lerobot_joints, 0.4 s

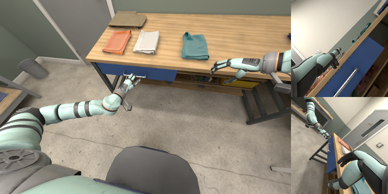R joints 48 75 -22 111 123 -65 -10, 524 -217 907, 11 22 -97, 44 86 25, 52, tips 13 7 105, 18 71 105, 3 71 105. L joints 36 62 -55 124 -19 -61 109, 533 177 766, 67 -14 -73, -71 19 -68, 0, tips 54 -81 67, 19 -67 88, 4 -71 94. Torso joints 143. Base. Head 12 46. Camera 205 16 1232, 47 14 -87, 19 -98 -5
{"right_j1.pos": 48.5, "right_j2.pos": 75.4, "right_j3.pos": -21.9, "right_j4.pos": 110.6, "right_j5.pos": 122.7, "right_j6.pos": -65.1, "right_j7.pos": -9.6, "right_grip.pos": 64, "right_thumb_x.pos": 12.7, "right_thumb_y.pos": 7.1, "right_thumb_z.pos": 104.5, "right_index_x.pos": 17.7, "right_index_y.pos": 71.4, "right_index_z.pos": 105.4, "right_middle_x.pos": 3.1, "right_middle_y.pos": 71.4, "right_middle_z.pos": 105.1, "left_j1.pos": 36.1, "left_j2.pos": 62.1, "left_j3.pos": -55.5, "left_j4.pos": 124.2, "left_j5.pos": -19.0, "left_j6.pos": -61.1, "left_j7.pos": 109.5, "left_grip.pos": 0, "left_thumb_x.pos": 54.0, "left_thumb_y.pos": -80.8, "left_thumb_z.pos": 67.1, "left_index_x.pos": 19.0, "left_index_y.pos": -67.3, "left_index_z.pos": 88.3, "left_middle_x.pos": 4.0, "left_middle_y.pos": -70.8, "left_middle_z.pos": 93.6, "t1.pos": 142.6, "forward.pos": 0.0, "left.pos": 0.0, "turn_left.pos": 0.0, "pan.pos": 11.5, "tilt.pos": 45.8}

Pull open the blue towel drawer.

{"right_j1.pos": 48.6, "right_j2.pos": 75.6, "right_j3.pos": -21.8, "right_j4.pos": 110.7, "right_j5.pos": 122.8, "right_j6.pos": -65.2, "right_j7.pos": -9.5, "right_grip.pos": 65, "right_thumb_x.pos": 12.8, "right_thumb_y.pos": 6.8, "right_thumb_z.pos": 104.5, "right_index_x.pos": 17.7, "right_index_y.pos": 71.6, "right_index_z.pos": 105.4, "right_middle_x.pos": 3.2, "right_middle_y.pos": 71.5, "right_middle_z.pos": 105.1, "left_j1.pos": 31.9, "left_j2.pos": 54.0, "left_j3.pos": -54.3, "left_j4.pos": 111.1, "left_j5.pos": -37.8, "left_j6.pos": -63.1, "left_j7.pos": 122.2, "left_grip.pos": 0, "left_thumb_x.pos": 54.1, "left_thumb_y.pos": -81.2, "left_thumb_z.pos": 66.3, "left_index_x.pos": 18.9, "left_index_y.pos": -67.2, "left_index_z.pos": 88.3, "left_middle_x.pos": 4.0, "left_middle_y.pos": -70.7, "left_middle_z.pos": 93.5, "t1.pos": 141.6, "forward.pos": -0.1, "left.pos": -0.2, "turn_left.pos": 0.0, "pan.pos": 11.5, "tilt.pos": 45.8}
